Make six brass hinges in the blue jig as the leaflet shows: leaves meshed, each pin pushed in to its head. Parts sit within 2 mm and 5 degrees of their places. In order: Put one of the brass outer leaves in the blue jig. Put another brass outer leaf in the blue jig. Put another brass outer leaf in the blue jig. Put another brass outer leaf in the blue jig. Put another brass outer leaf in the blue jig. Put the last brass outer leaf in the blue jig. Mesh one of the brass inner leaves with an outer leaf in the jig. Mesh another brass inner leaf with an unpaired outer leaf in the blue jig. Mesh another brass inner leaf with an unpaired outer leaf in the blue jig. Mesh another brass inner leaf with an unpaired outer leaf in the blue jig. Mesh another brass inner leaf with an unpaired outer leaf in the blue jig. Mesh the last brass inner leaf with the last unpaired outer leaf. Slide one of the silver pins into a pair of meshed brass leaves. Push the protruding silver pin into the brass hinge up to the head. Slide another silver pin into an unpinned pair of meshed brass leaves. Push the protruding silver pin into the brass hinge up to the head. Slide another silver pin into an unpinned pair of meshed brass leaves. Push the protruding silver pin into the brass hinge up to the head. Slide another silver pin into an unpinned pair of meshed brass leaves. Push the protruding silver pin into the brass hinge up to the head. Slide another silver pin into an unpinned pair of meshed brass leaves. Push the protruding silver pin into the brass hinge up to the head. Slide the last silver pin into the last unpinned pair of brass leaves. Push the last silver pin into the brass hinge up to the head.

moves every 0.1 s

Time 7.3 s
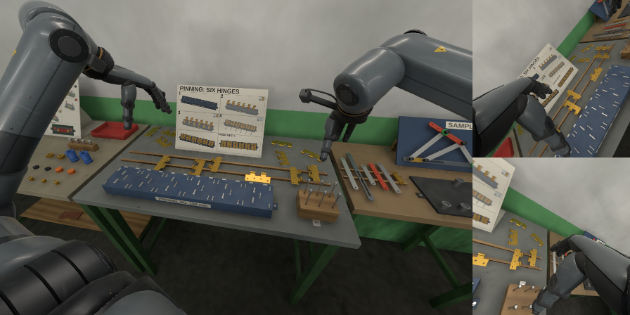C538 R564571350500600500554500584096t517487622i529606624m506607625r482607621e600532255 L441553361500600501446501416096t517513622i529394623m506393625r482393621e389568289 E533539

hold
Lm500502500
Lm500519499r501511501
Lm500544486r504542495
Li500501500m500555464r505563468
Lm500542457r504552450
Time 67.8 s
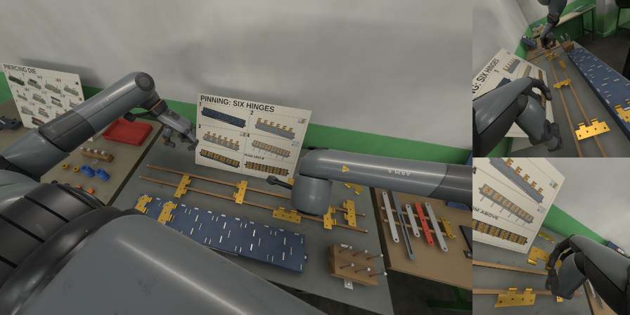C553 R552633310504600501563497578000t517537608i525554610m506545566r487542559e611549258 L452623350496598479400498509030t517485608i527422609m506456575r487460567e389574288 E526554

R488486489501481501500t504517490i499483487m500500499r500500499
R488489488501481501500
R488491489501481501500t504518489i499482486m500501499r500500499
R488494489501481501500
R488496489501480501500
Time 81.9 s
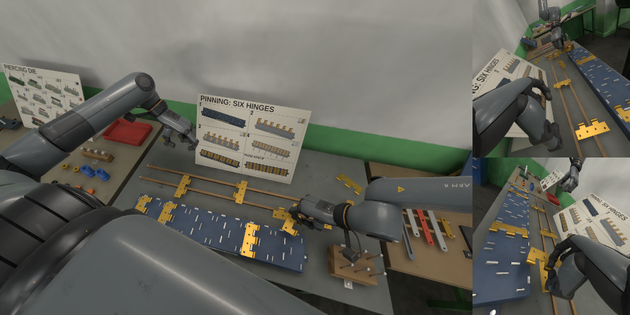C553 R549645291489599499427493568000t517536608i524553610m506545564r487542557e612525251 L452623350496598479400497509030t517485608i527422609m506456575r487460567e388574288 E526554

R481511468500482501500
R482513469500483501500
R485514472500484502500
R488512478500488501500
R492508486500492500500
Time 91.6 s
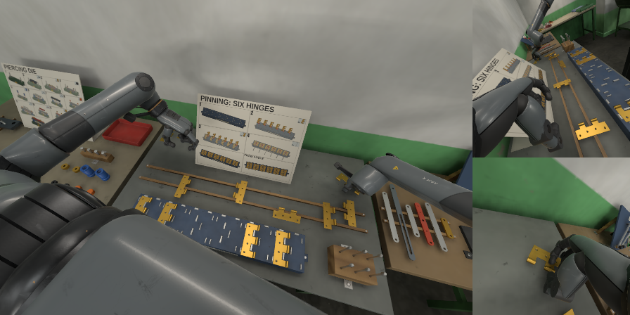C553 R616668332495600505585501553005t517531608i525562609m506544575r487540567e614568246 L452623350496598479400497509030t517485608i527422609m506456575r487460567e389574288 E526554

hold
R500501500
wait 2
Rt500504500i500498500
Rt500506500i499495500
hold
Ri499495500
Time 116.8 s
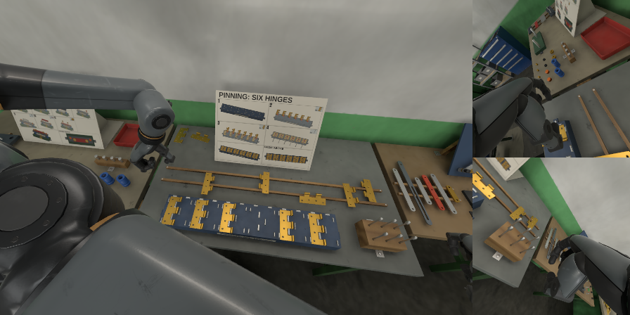C553 R634624261532594491528500596006t517530608i525562609m506544575r487541566e606527170 L437622331521598494597480510030t517485608i527422609m506456575r487460567e390527291 E526554

L482494518508506512500
L485494516507505510500
L487494514506505508500
L490495511505504507500
L493496508504502505500
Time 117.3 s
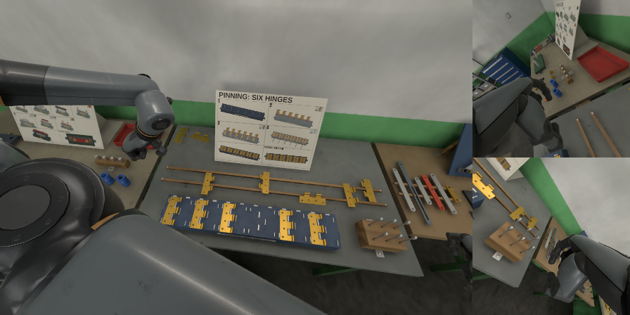C553 R634624261532594491528500596006t517530608i525562609m506544575r487541566e606527170 L428619339504600505600496500030t517485608i527422609m506456575r487460567e390527292 E526554

L496497506502501503500
L497499503501501502500
L499500501
hold
hold
L500502504t500499500
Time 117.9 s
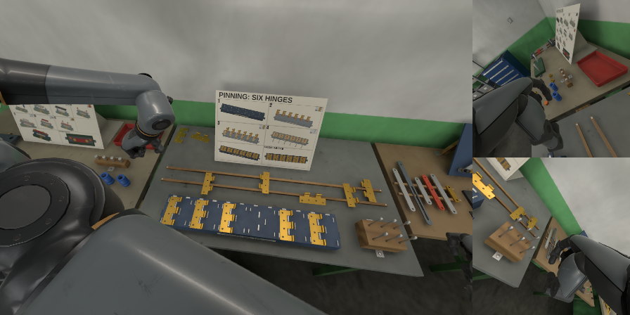C553 R634624261532594491528500596006t517530608i525562609m506544575r487541566e606527170 L427618341501600507600499498030t517485608i527422609m506456575r487460567e391527292 E526554

L501504511t500494499i499506500
L503509521t500489499i499511499
L504513531t500488500i499512500
L504516539t500491500i499511500
L505517543t500494500i499505500
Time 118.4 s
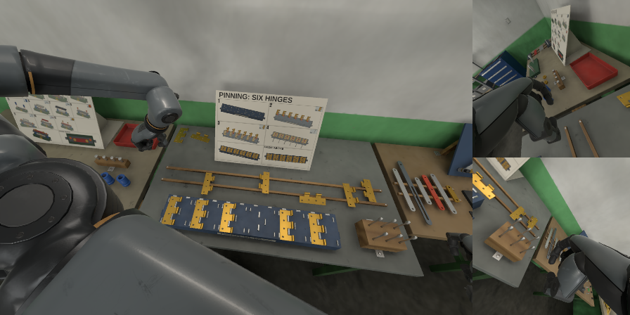C553 R634624261532594491528500596006t517530608i525562609m506544575r487541566e606527170 L428622351501600507600499498013t517475608i526434609m506456575r487460567e397528304 E526554

L505518544t501496500i500503500
L505518545t501506499i500502499
L505520544t501503499i500505498m500500498r500500498
L505522542t500499500i500501500m500500501r500501500e528512527
L505526540t499497501i500499501m500500501r500500501
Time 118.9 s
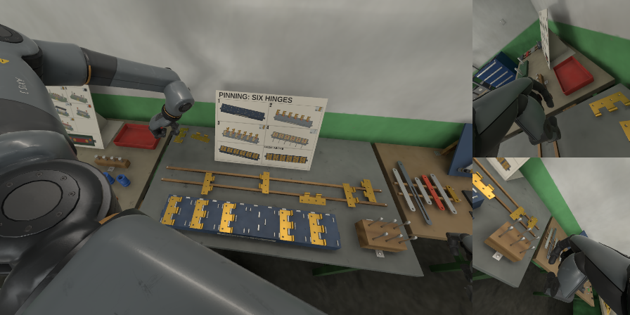C553 R634624261532594491528500596006t517530608i525562609m506544575r487541566e606527170 L431634377501600506600499498008t518473607i525441608m506456574r487460566e411534320 E526554

L504528539t499496500m500500501r500500501
L504532536t500499499i500501499
L503534534t500499500i500499500
L503532529t500499500
L502528523
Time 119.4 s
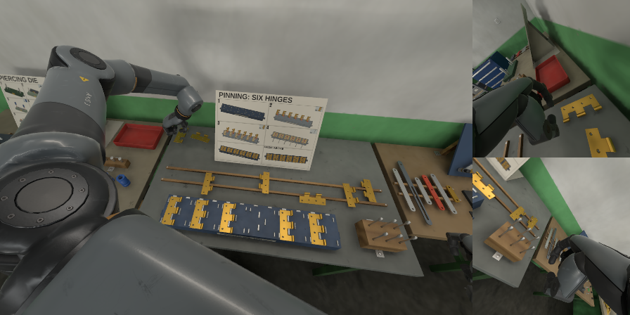C553 R634624261532594491528500596006t517530608i525562609m506544575r487541566e606527170 L433649394501600506600499499006t517470608i525439608m506456575r487460567e427549330 E526554

L502521516502500500500
L501512509
L500505504
hold
hold
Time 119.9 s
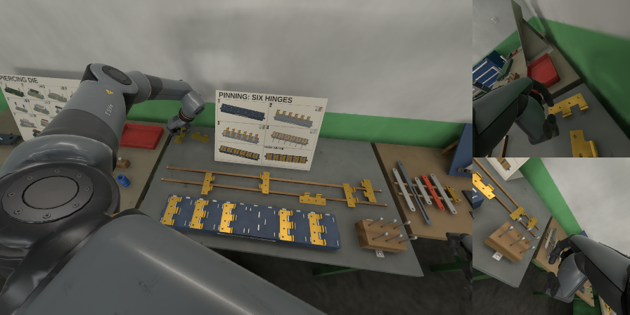C553 R634624261532594491528500596006t517530608i525562609m506544575r487541566e606527170 L434657401501600507600499499006t517469608i525438609m506456575r487460567e433556332 E526554

hold
hold
hold
hold
L500505504500501500500
L501512508500502500500
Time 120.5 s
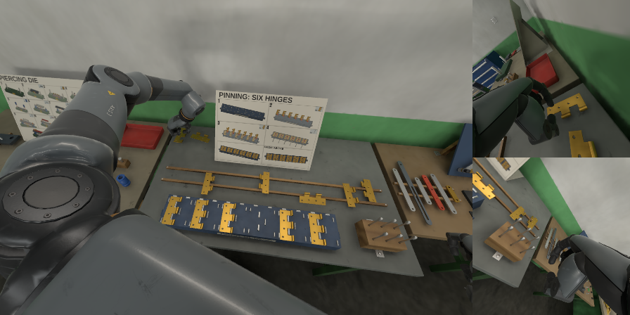C553 R634624261532594491528500596006t517530608i525562609m506544575r487541566e606527170 L434659402501600507600499498006t517469608i525438609m506456575r487460567e433557332 E526554

L502518509500502500500
L501519508500502500500
L501516506
L500511502
L500506500
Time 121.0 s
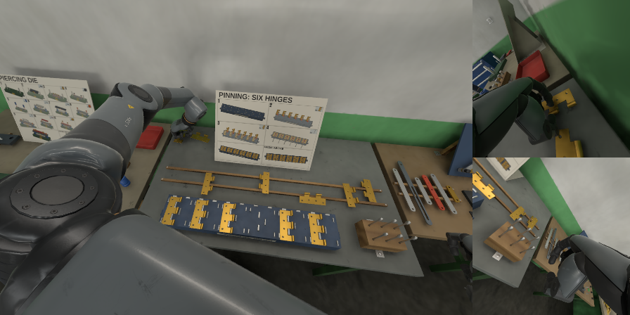C553 R634624261532594491528500596006t517530608i525562609m506544575r487541566e606527170 L434667405501600507600499495006t517469608i525438609m506456575r487460567e440566331 E526554

L500504500
hold
L500500500
hold
hold
Lt500498500i500503500
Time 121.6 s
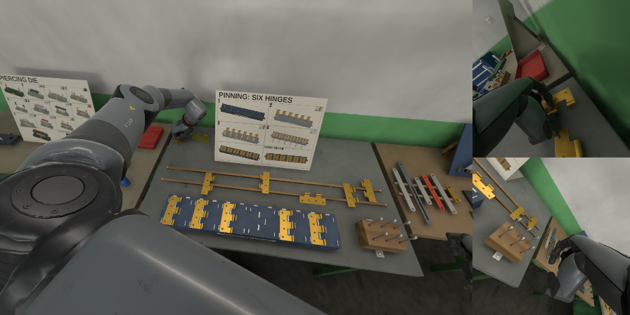C553 R634624261532594491528500596006t517530608i525562609m506544575r487541566e606527170 L435668405501600507600499495006t517469608i525438609m506456575r487460567e440567331 E526554

Lt500495500i499505500
hold
Li499505500
Lt500498500i499505500
Lt500497500i499505500
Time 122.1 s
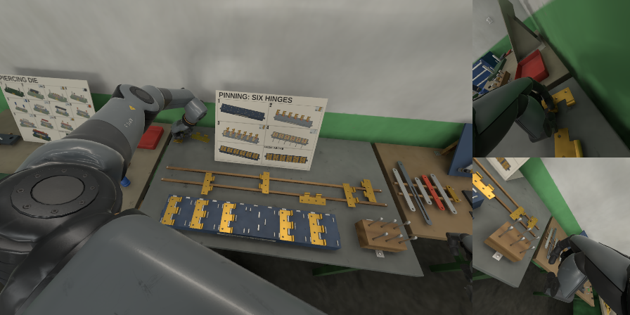C553 R634624261532594491528500596006t517530608i525562609m506544575r487541566e606527170 L435667405501600507600499495000t517464608i525446610m506456575r487460567e440567331 E526554

Lt500501500i500501500
Lt501495497i500506496m500500498r500500499
Lt502487493i499512491m500500497r500500497
Lt503482489i499516487m500500497
Li499516488m500500497r500500497
Lt504482490i499517488m500500497r500500497
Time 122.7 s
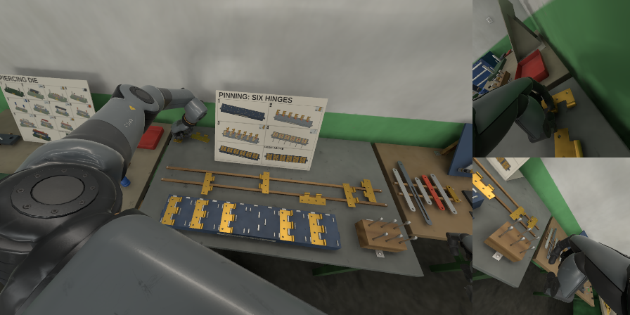C553 R634624261532594491528500596006t517530608i525562609m506544575r487541566e606527170 L435668405501600507600499495000t516464607i525446609m506456572r487460564e440567331 E526554

Lm500500497r500500497
Lm500500497r500500497
Lm500500497r500500497
hold
L500497500m500500497r500499498
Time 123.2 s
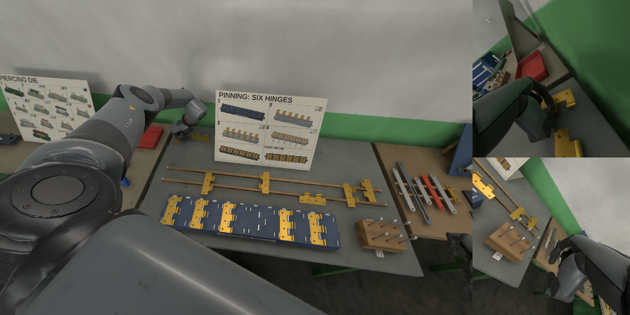C553 R634624261532594491528500596006t517530608i525562609m506544575r487541566e606527170 L435668405501600507600499495000t516463607i525446609m506456567r487460559e440567331 E526554

L500494500
L501486498
L503478496i499518487m500499498r500499498
L506467492
L509460488
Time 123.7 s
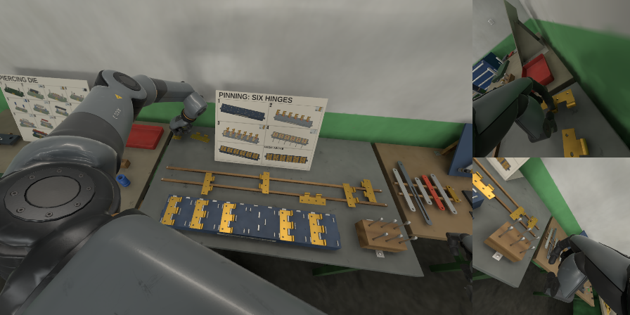C553 R634624261532594490528500596006t517530608i525562609m506544575r487541566e606527170 L436658403501600508600499495000t516463608i524446610m506455564r487458557e435558332 E526554

L512455484
L515454481499499500500
L518454478499498501500
L520457476
L524463472499499501500
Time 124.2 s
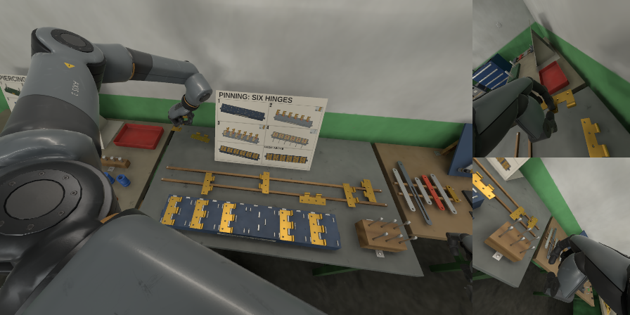C553 R634624261532594490528500596006t517530608i525562609m506544575r487541566e606527170 L443636394500600508600500496000t516463608i524446610m506455563r487458556e425539329 E526554

L527470469499499501500
L530479465500498501500e500484497
L532487461500498501500
L534494459499498501500
L535498458499498502500
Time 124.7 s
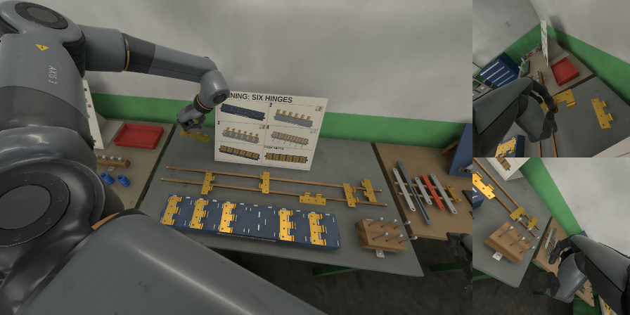C553 R634624261532594491528500596006t517530608i525562609m506544575r487541566e606527170 L460624374499600509600501499000t516463608i524446610m506455563r487458556e424532327 E526554

L535500458499498502500
L535501458499498501500
L535501458499498501500
L535500457
L535500458500499501500e529504509
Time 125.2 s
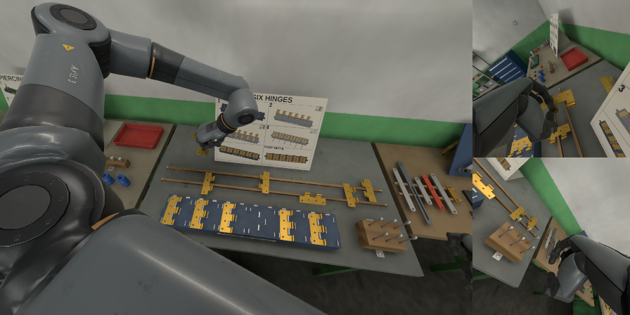C553 R634624261532594490528500596006t517530608i525562609m506544575r487541566e606527170 L476624353496600508600504502000t516463608i524446610m506455563r487458556e434533331 E526554

L534500458500498501500
L534500458500498501500
L534500458499498501500
L534500459499498501500
L534502459500498501500t505482490i499518486r500499500
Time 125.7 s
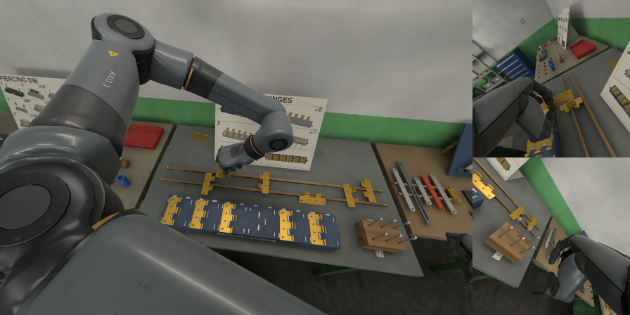C553 R634624261532594491528500596006t517530608i525562609m506544575r487541566e606527170 L494624331494599509600506505000t516463608i524446610m506455563r487458556e451538335 E526554

L533506459500499501500e545507499
L532510460499499501500e549504495
L531518463500499501500
L528526466500498501500
L524534470
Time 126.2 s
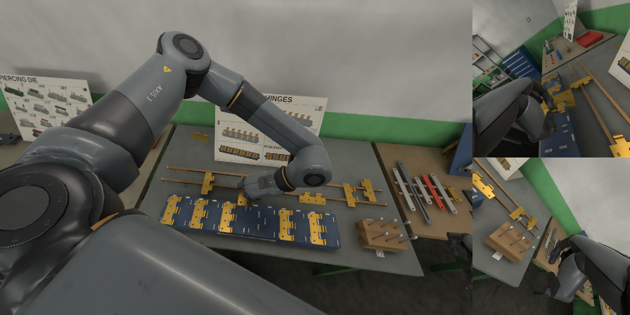C553 R634624261532594491528500596006t517530608i525562609m506544575r487541566e605527170 L513632308490599509599509508000t516463608i524447610m506455563r486457556e475545333 E526554

L521539473
L517538478500499500500
L514533482
L510524488
L505515493
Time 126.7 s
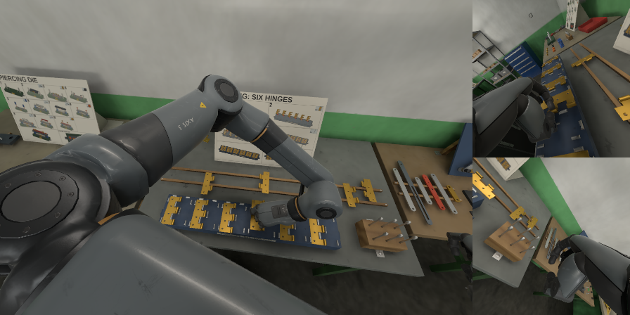C553 R634624261532594491528500596006t517530608i525562609m506544575r487541566e605527170 L521650297489599509599510510000t516463608i524447610m506455563r486457556e489560325 E526554

L502507497
hold
hold
L500499500
hold
hold
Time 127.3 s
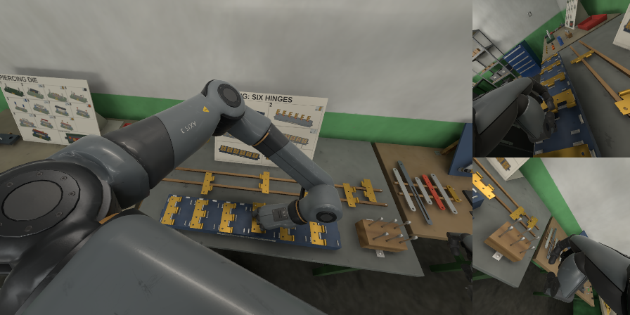C553 R634624261532594491528500596006t517530608i525562609m506544575r487541566e606527170 L522652296490599508599509510000t516463608i524447610m506455563r486457556e490561324 E526554

hold
L498502498499500499500
L498504496499500498500
L498506496499500498500
L498507497500500498500
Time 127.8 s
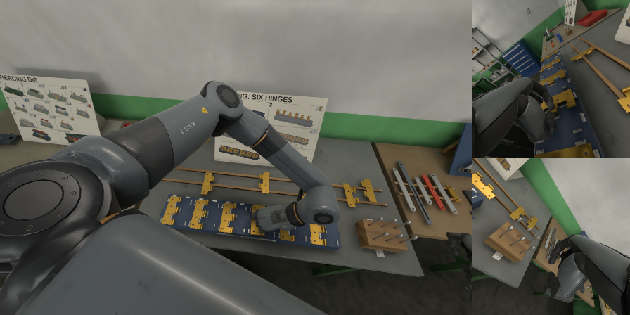C553 R634624261532594491528500596006t517530608i525562609m506544575r487541566e606527170 L522654294492599507599507510000t516463608i524447610m506455563r486457556e489562325 E526554

L499506498
L499504499
hold
hold
hold
Li499518485
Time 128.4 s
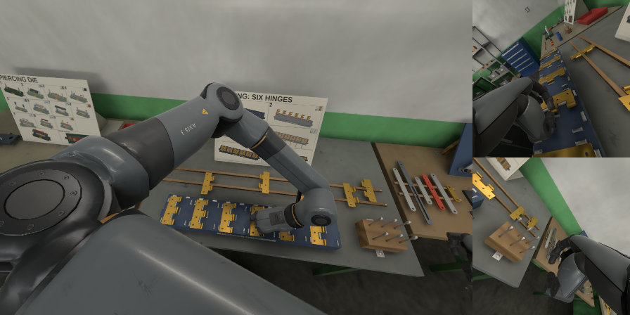C553 R634624261532594491528500596006t517530608i525562609m506544575r487541566e606527170 L521655294493599508599506510000t516463608i524447610m506455563r486457556e489563325 E526554

L500501500499500500500
hold
L499501500
L499501500
hold
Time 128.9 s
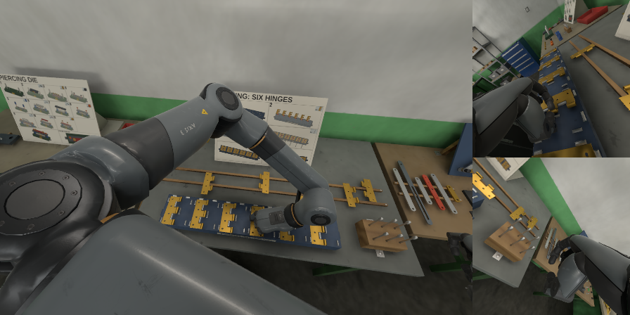C553 R634624261532594491528500596006t517530608i525562609m506544575r487541566e606527170 L521655294493600507599506510000t516463608i524447610m506455563r486457556e489563325 E526554

hold
Lt503491495i499510493
Lt500501500i500501500
L500501500i500499500
Lt500502500i500498500
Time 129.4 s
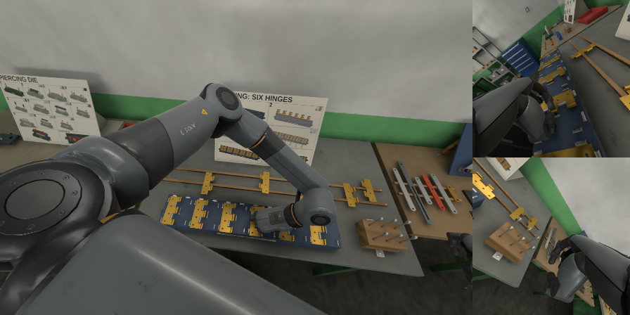C553 R634624261532594491528500596006t517530608i525562609m506544575r487541566e606527170 L521655294493600507599506510000t516464607i525446610m506455563r486457556e489563325 E526554

Lt500503500i500497499
Lt500504501i500497500
Lt501508501i501493500m500501504r500501504
Lt501509502m500502507r500503506
Lt501508501m500502507r500503507
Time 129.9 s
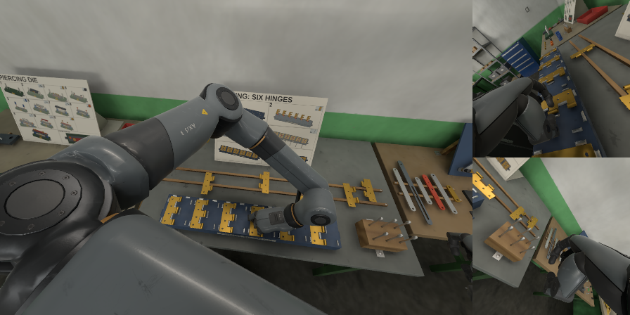C553 R634624261532594491528500596006t517530608i525562609m506544575r487541566e606527170 L521655294493600507599506510007t518471607i525438610m506457568r487459561e489563325 E526554

Lt500506501m500500506r500501505
Lt500501500i500500499m500499505r500500504
Lt500496499
Lr500500502
Lt500496500
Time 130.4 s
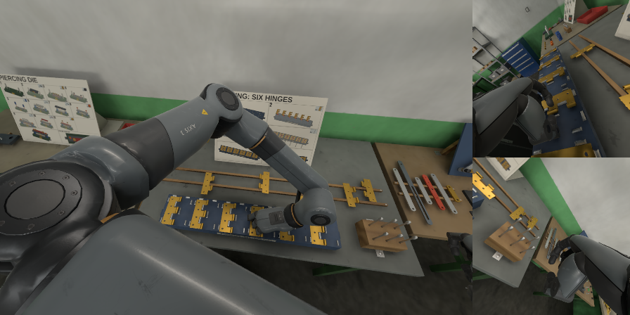C553 R634624261532594491528500596006t517530608i525562609m506544575r487541566e606527170 L521656294493600507599506510007t518471608i525438609m506456574r487460566e489563325 E526554

hold
L500499500t500507501i501493500
L499497500
L498491500500501501500t500506499
L495484500499502501500
L490479502497505501500t500500499
